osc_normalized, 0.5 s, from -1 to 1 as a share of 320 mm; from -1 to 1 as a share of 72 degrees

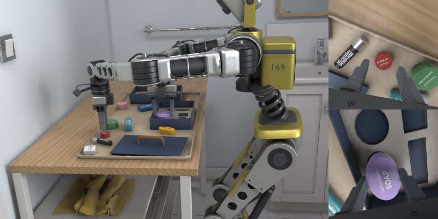R 361 29 52, 0 -1 -100, -99 -12 0, 55. L 552 183 56, 0 0 -100, 27 -96 0, 50. Base. Camera -18 1411 534, 25 -92 -31, -97 -25 -5

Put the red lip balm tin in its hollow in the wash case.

[0.008, 0.003, -0.021, 0.000, 0.000, 0.000, 0.07, 0.000, 0.000, -0.082, 0.000, 0.000, 0.000, 0.09, 0.000, 0.000, 0.000]
